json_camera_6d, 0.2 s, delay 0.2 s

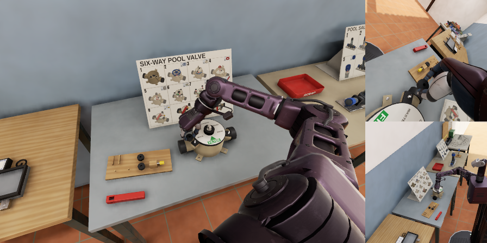R 25 55 633, 0 66 75, -90 32 -29, 11, tips 13 23 104, 12 55 105, 5 38 52, -8 35 47, -18 35 43. Base. Camera 1461, 0 -67 -75
{"arm": {"position": [0.025, 0.055, 0.633], "rotation": [0.435, 0.676, -0.595, -0.900, 0.324, -0.291], "gripper": 0.011, "thumb": [0.013, 0.023, 0.104], "index": [0.012, 0.055, 0.105], "middle": [0.005, 0.038, 0.052], "ring": [-0.008, 0.035, 0.047], "little": [-0.018, 0.035, 0.043]}, "base": [0.000, 0.000, 0.000]}

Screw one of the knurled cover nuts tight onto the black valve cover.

{"arm": {"position": [0.047, 0.056, 0.644], "rotation": [0.465, 0.661, -0.589, -0.885, 0.351, -0.306], "gripper": 0.000, "thumb": [0.014, 0.036, 0.100], "index": [0.014, 0.042, 0.101], "middle": [0.005, 0.037, 0.053], "ring": [-0.008, 0.035, 0.047], "little": [-0.018, 0.035, 0.043]}, "base": [0.000, 0.000, 0.000]}
